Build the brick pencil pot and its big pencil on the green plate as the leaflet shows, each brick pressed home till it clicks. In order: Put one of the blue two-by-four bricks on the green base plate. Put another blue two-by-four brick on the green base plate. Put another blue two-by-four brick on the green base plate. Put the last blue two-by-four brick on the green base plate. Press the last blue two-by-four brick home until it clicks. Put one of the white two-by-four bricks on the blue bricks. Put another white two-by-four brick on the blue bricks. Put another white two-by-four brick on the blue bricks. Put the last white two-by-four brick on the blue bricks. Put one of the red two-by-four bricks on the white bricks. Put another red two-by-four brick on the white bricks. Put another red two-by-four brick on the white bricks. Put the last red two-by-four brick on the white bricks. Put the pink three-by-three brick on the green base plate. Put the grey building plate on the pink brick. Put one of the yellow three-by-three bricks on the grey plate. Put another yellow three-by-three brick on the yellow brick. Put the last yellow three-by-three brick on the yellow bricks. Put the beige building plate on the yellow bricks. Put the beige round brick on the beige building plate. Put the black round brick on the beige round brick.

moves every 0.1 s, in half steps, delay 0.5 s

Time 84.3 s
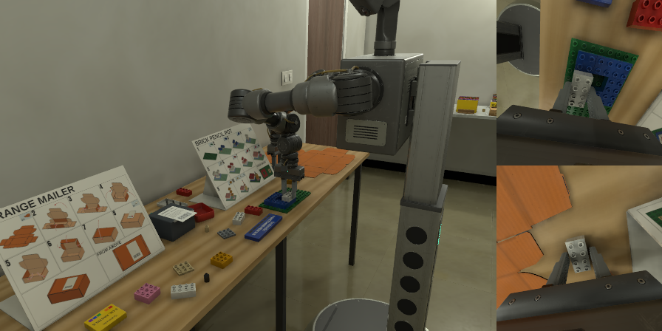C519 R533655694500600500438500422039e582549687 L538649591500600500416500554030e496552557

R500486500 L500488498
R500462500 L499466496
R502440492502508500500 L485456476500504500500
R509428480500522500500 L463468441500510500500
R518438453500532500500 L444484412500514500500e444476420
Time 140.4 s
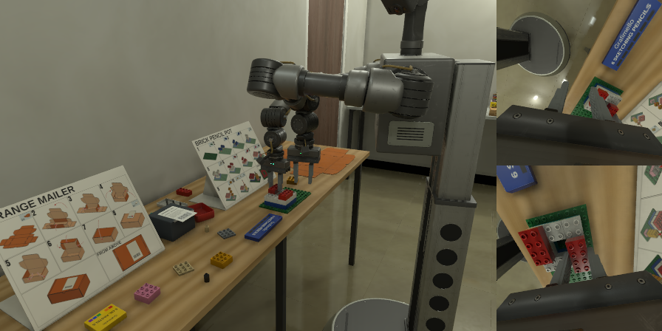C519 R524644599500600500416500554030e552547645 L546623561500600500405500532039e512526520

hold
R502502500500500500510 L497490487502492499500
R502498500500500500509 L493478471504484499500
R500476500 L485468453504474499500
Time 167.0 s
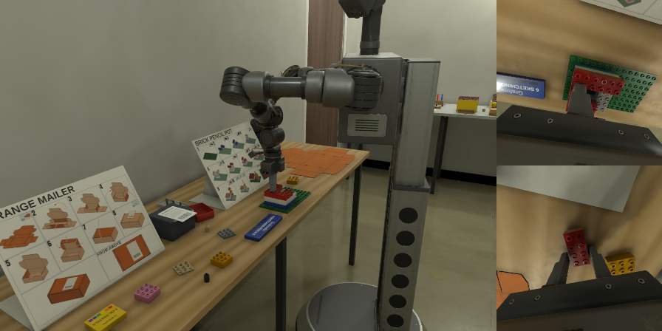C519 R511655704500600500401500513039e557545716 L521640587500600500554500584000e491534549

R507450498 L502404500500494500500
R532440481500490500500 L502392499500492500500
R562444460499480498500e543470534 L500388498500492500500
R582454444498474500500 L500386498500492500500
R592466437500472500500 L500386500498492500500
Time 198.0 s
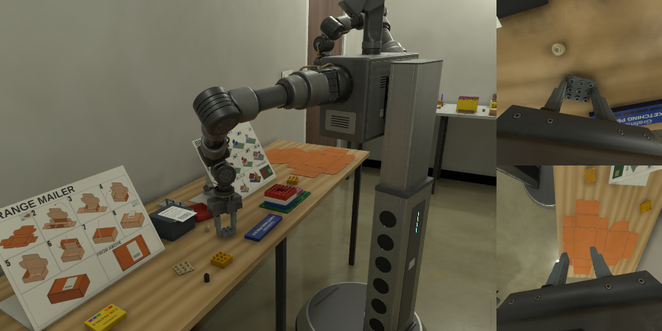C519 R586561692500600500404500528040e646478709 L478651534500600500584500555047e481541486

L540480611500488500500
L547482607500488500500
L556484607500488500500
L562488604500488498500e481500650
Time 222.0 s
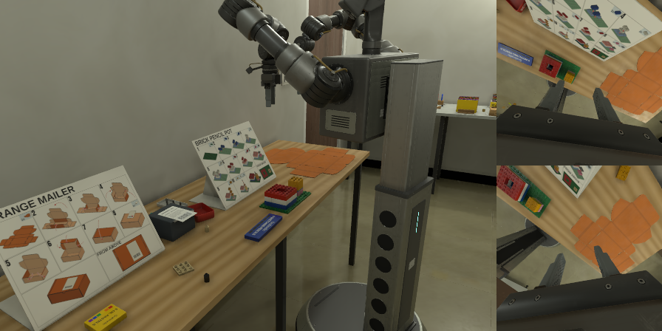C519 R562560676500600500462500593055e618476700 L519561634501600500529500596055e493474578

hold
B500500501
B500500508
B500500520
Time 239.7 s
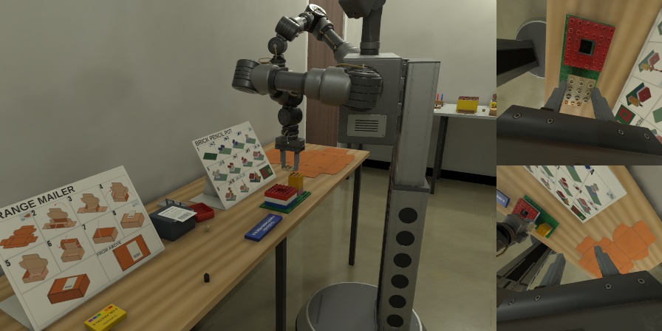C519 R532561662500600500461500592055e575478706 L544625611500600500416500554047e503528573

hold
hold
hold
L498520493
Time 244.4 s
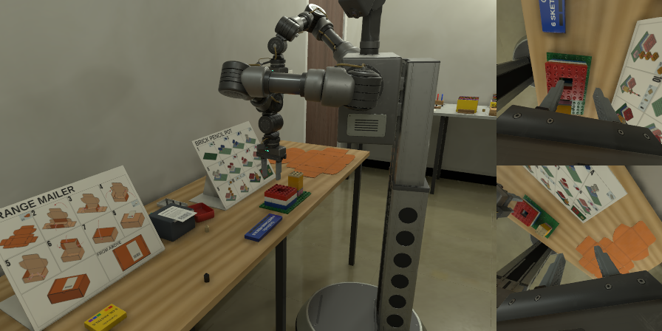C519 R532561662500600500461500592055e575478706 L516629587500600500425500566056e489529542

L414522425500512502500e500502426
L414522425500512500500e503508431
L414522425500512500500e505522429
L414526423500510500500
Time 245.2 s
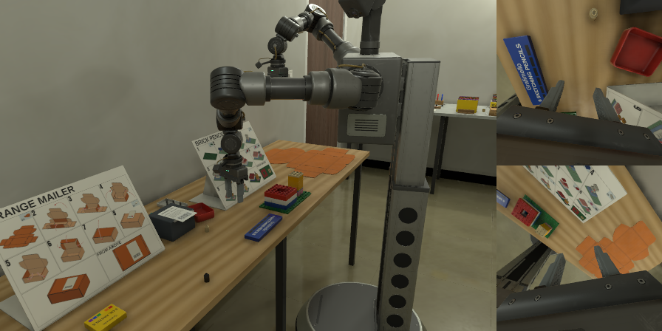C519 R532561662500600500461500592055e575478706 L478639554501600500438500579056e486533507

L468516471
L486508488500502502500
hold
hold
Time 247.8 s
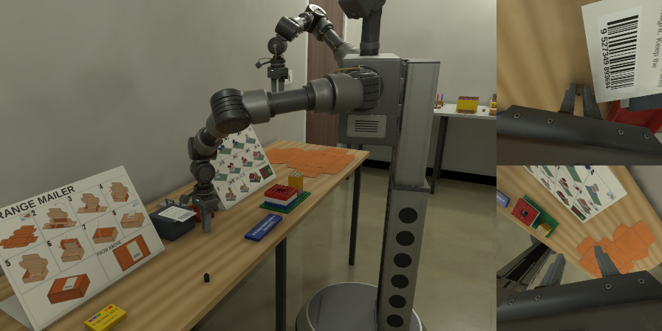C519 R532561662500600500461500592055e575478705 L460655539500600500445500584014e487545501

L518424517
L541430535500502498500
L564452555500504498500
L581470572
L588480578500504500500
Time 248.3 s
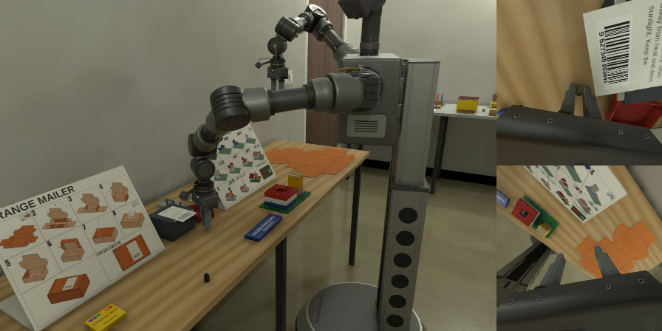C519 R531561662500600500461500592055e575478705 L461647540500600500445500584014e487541499

L588482578
L590484578e492494564
L590484578500502498500e494490575
L588484578500504498500
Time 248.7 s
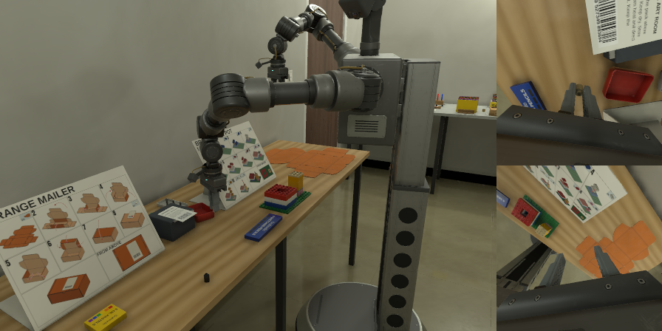C519 R532561662500600500461500592055e575478705 L472638549500600500446500584014e487534501

L588484578500504500500
L590486578
L588486578500502500500
L590486578500504498500
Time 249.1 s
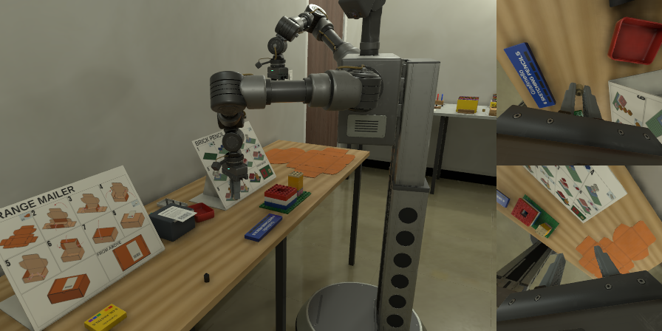C519 R532561662500600500461500592055e575478705 L492634567500600500448500585014e486533513

L590486576e525494607
L590488578500504500500e530492611
L588488578
L588490578500502500500
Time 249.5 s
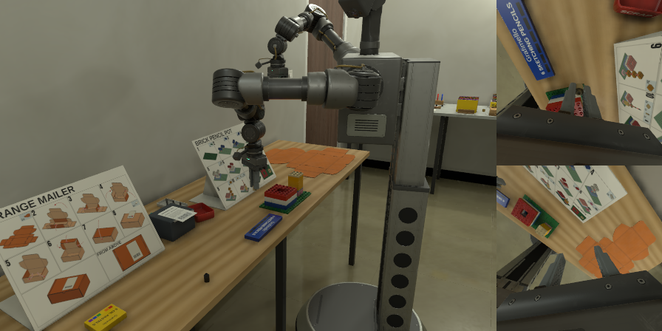C519 R532561662500600500461500592055e575478706 L510631583500600500450500586014e486533532

L588492576500502498500
L585494573500504500500
L573496564
L556500549500502500500
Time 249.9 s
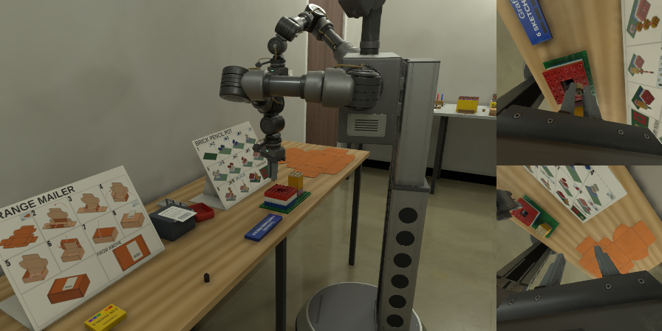C519 R532561662500600500461500592055e575478706 L528629598500600500452500588014e492532554

L534502529
L515504512
hold
hold
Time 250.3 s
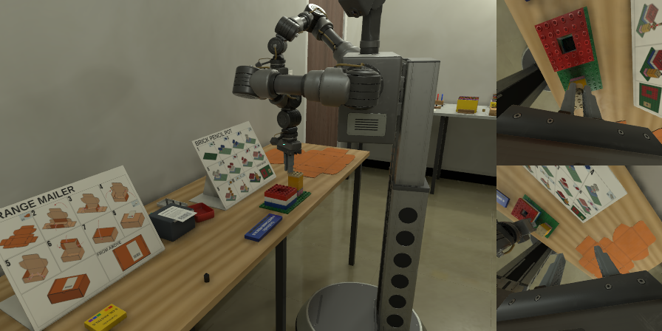C519 R532561662500600500461500592055e575478706 L544628612500600500453500588014e503534573

hold
hold
L500504502
L500510502
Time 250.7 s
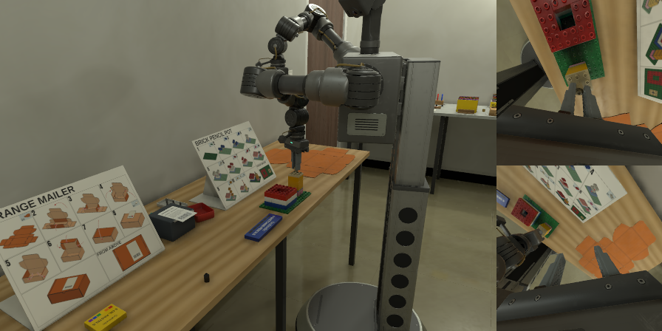C519 R532561662500600500461500592055e575478706 L547628615500600500454500589014e506535578

L500512502
L500510500
L500508500
L500510500
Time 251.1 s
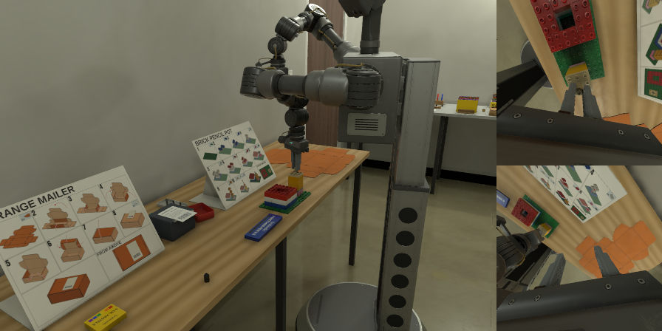C519 R532561662500600500461500592055e575478706 L547629615500600500454500589014e506535578

L500514500
L500518500
hold
hold
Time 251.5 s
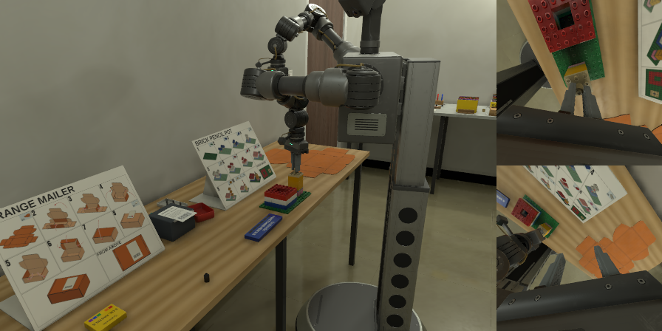C519 R532561662500600500461500592055e575478706 L547630615500600500454500589014e507536578

L500508500
L500500498
L500498498
hold
L500502498
L500504500
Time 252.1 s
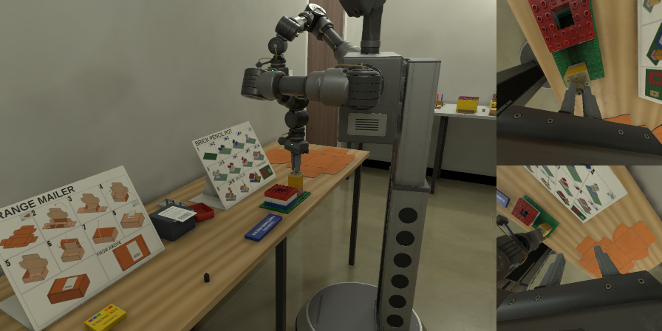C519 R532561662500600500461500592055e575478706 L547630615500600500454500589014e507536578

L500506500
L500510500
L500514500
L500518500
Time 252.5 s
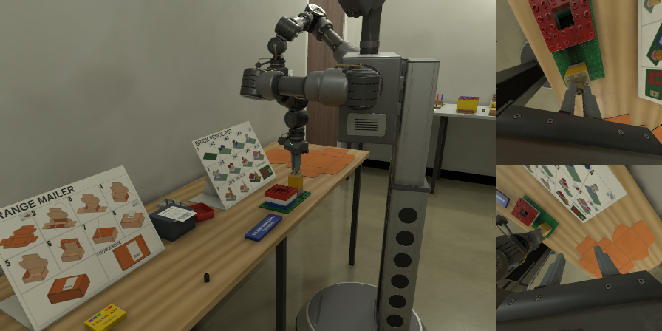C519 R532561662500600500461500592055e575478706 L547630615500600500454500589014e506536578

hold
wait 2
L500508500
L500500500
L500498500
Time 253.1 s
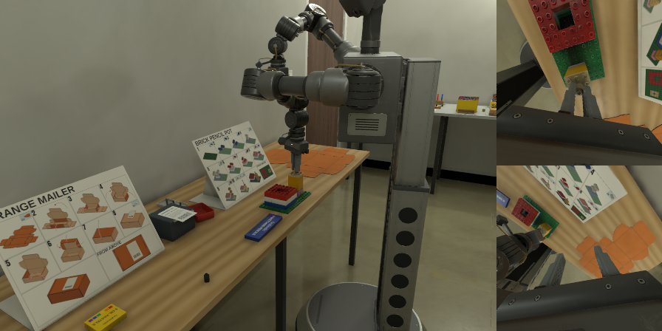C519 R532561662500600500461500592055e575478706 L547630615500600500454500589014e507536578

hold
L502502500
L502506500
hold
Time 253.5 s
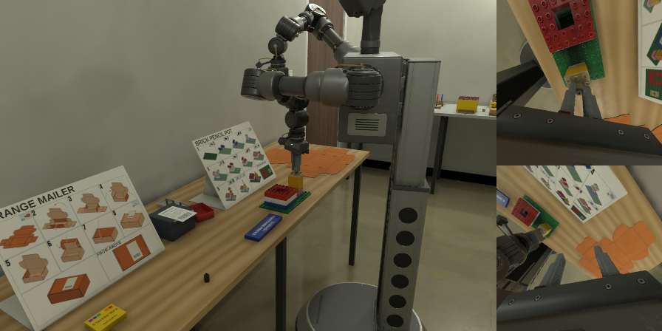C519 R532561662500600500461500592055e575478706 L547630615500600500454500589014e507536578

L500510500
L500514500
L500518500
hold
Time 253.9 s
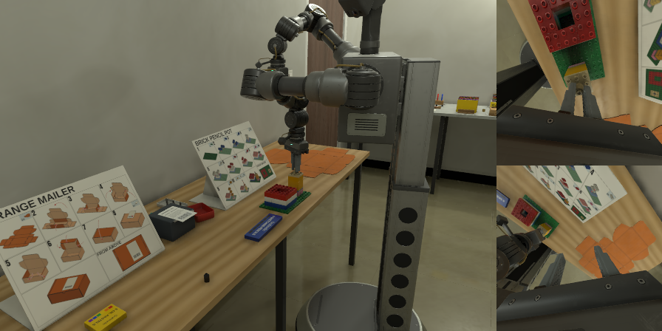C519 R532561662500600500461500592055e575478706 L547630615500600500454500589014e507536578

hold
hold
L500508500
L500500500e500492500
L500498500
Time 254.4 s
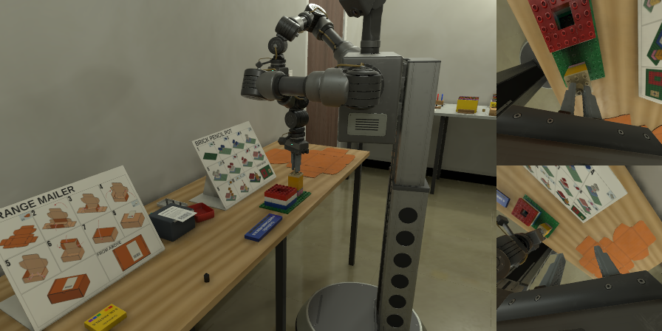C519 R532561662500600500461500592055e575478706 L547630615500600500454500589014e507536578

L499498498
L499502498
L499506498
L500506500
L500506500
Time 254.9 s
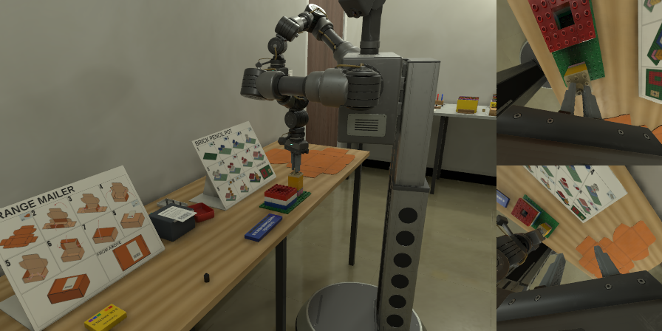C519 R532561662500600500461500592055e575478706 L547630615500600500454500589014e507535578

L500510500
L500512500
L500510500
hold
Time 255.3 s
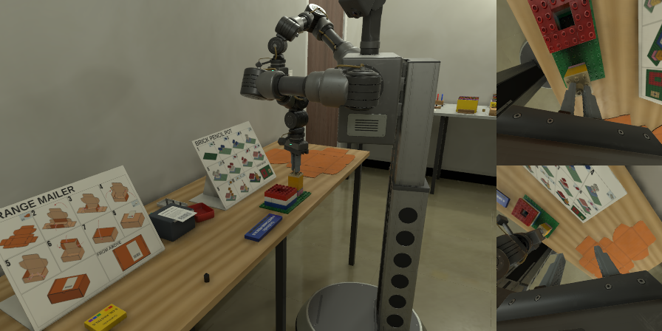C519 R532561662500600500461500592055e575478706 L547630615500600500454500589014e507536578

hold
hold
hold
L500514500
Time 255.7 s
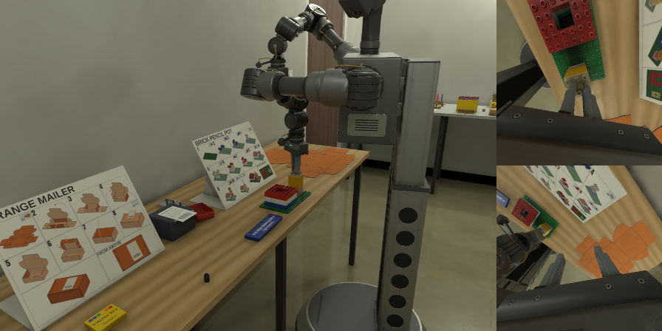C519 R532561662500600500461500592055e575478706 L547631615500600500454500589014e507536578

hold
L500516500
L500514500
L500512500
L500508500
hold
L500506500
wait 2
L500506500500500500510
L500506500500500500509
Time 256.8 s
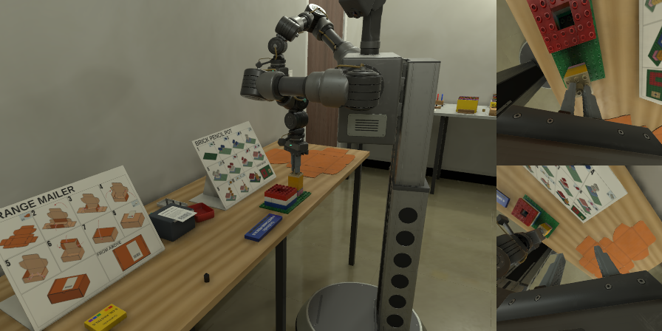C519 R532561662500600500461500592055e575478706 L547631615500600500454500589014e506536578

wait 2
L500488500
L500464500
L489452479
L471456445
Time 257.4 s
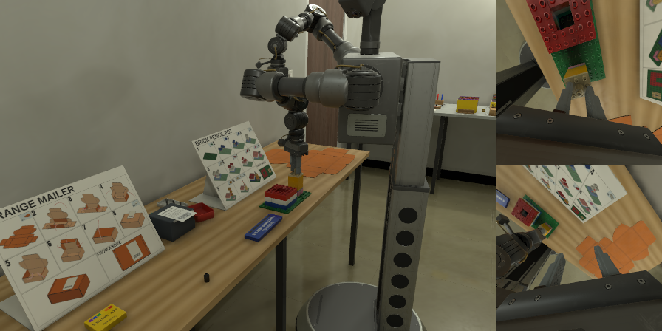C519 R532561662500600500461500592055e575478706 L547632615500600500454500589023e506537578

L454474414500498500500e449466423
L445488399e453456416
L444496393500498500500e455464408
L444500393498498500500e456484398
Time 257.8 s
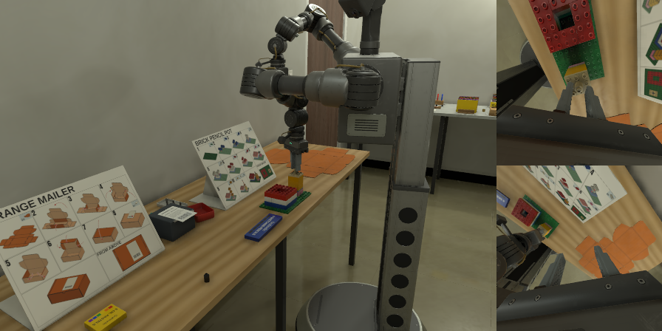C519 R532561662500600500461500592055e575478706 L546626614500600500454500589023e505533576

L446504396498498500500e458498390
L443506397e463502384
L446508396500498500500e469502377
L444508395
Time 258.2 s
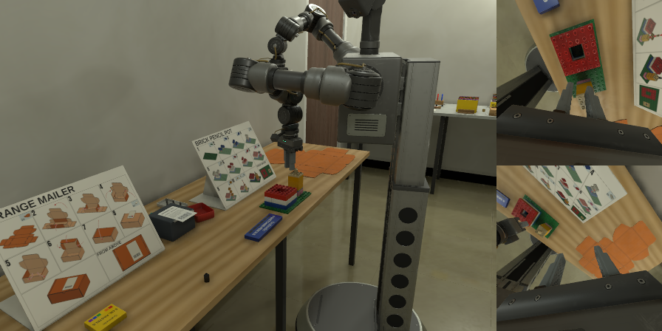C519 R531561662500600500461500592055e575478706 L536622595500600501453499588023e496525560

L446510396500498500500e486516360
L444512395e496520353
L446512394498496500500
L446512396
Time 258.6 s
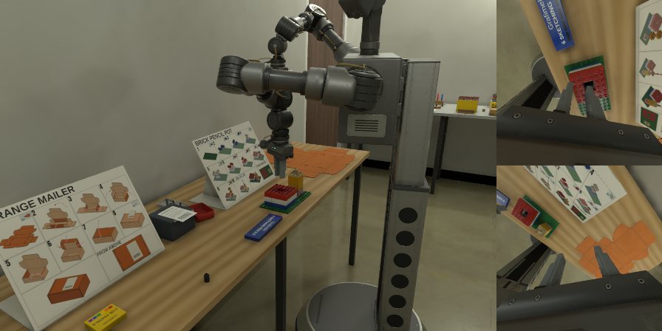C519 R532561662500600500461500592055e575478706 L525623574500600500452500588023e488525536

L445512398
L443514397500498500500
L444516395
L446516396500498502500e551502389
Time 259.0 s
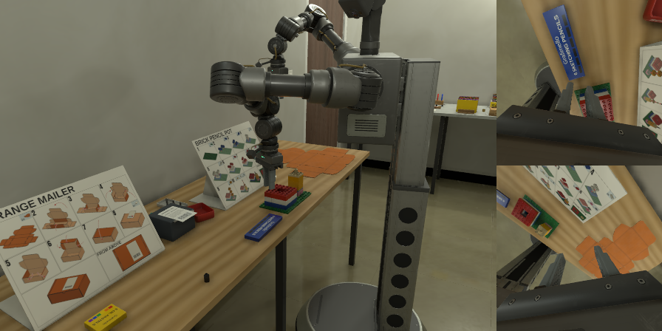C519 R532561662500600500461500592055e575478706 L513626553500600500450500587023e486528506

L446516396500498502500
L445516399
L445518399500498500500
L445518398
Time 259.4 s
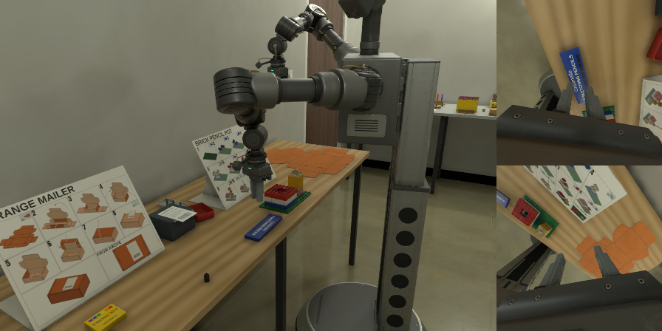C519 R532561662500600500461500592055e575478706 L502628532501600500449500586023e494530479

L446520396
L445522398498498501500
L445522399e532524465
L445524399500498502500
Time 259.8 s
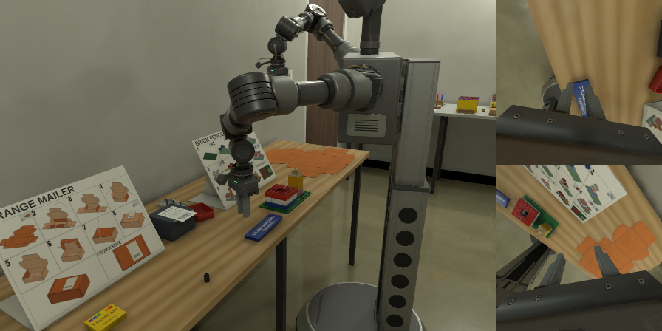C519 R532561662500600500461500592055e575478706 L491632511500600501448500585023e505532461

L447528400500498500500
L450530405
L458534421500498502500
L468532447500498502500
